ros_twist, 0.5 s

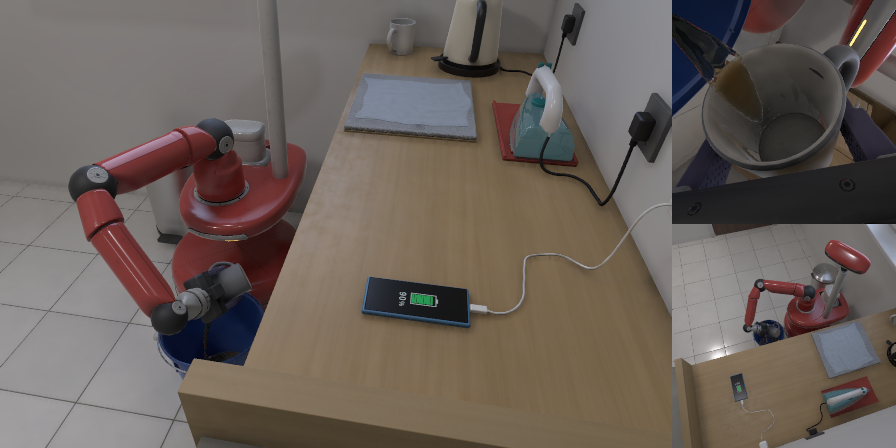R 391 135 386, -89 21 -40, -45 -56 70, 78. Camera 1213 559 1268, -78 -14 -61, -18 98 0

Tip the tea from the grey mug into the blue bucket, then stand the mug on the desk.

twist: {linear: {x: 0.015, y: -0.011, z: 0.010}, angular: {x: 0.27, y: 0.17, z: -0.08}}
gripper: {position: 0.068}
